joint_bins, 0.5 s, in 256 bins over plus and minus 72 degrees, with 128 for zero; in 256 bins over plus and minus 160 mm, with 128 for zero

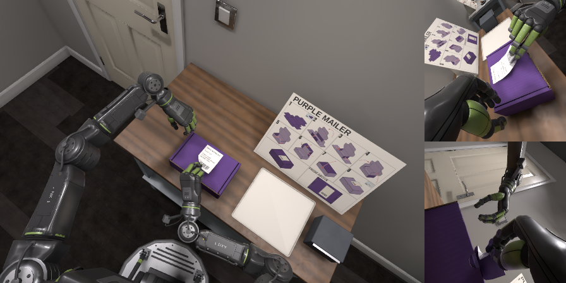R joints 48 27 -86 120 -44 -74 51, 491 0 957, 90 -12 -42, 40 60 69, 0, tips 15 47 122, 24 48 124, 6 51 124, -10 43 56, -22 42 51. L joints 84 20 -68 45 107 -87 -70, 599 113 983, 0 0 -100, 7 100 0, 25, tips 15 -27 125, 21 -67 126, 4 -67 126, -13 -68 122, -28 -69 110. Torso joints 403. Base. Camera 219 -92 1810, 41 9 -91, 35 -93 7

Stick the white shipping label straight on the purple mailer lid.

128 128 128 128 128 128 128 0 128 127 128 128 128 128 128 127 127 128 128 128 128 128 128 127 115 122 137 126 142 146 65 128 128 128 128 128 128 128 128 128 128 128 128 128 128 128 129 128 128 128
